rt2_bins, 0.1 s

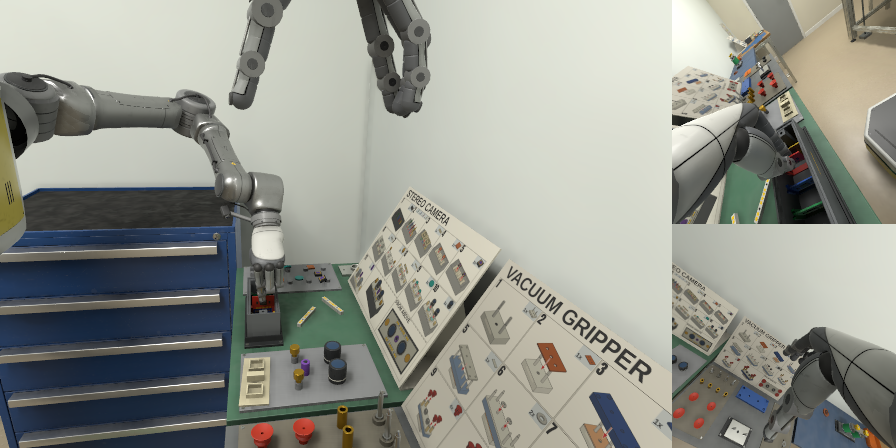R 570 -336 499, 0 0 -100, 100 0 0, 104, tips 9 -10 133, 25 112 135, 7 113 135, -11 113 131. L 528 141 65, 0 0 -100, -7 100 0, 0, tips 17 -41 135, 18 -55 135, 7 -48 71, -11 -46 62. Base. Camera 516 -672 509, 19 93 -32, 98 -19 4

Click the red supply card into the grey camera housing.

0 128 128 128 128 128 128 0 128 128 128 128 128 128 128 128 128 128 128 128 127 128 124 128 128 128 255 130 121 125 128 132 127 128 128 128 128 128 129 128 128 128
